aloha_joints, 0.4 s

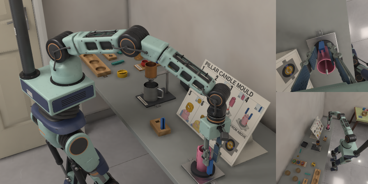R joints 73 68 5 50 -6 62 35, 251 -630 99, -1 1 -100, -98 22 2, 33. Torso joints 419. Base. Camera -647 -1303 1078, 54 66 -53, 77 -64 -2
[1.266, 1.190, 0.088, 0.879, -0.105, 1.089, 0.606, 0.24, 0.419, 0.000, 0.000, 0.000]

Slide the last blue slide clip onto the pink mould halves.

[1.306, 0.907, 0.138, 1.193, -0.125, 0.939, 0.640, 0.24, 0.420, 0.000, 0.000, 0.000]
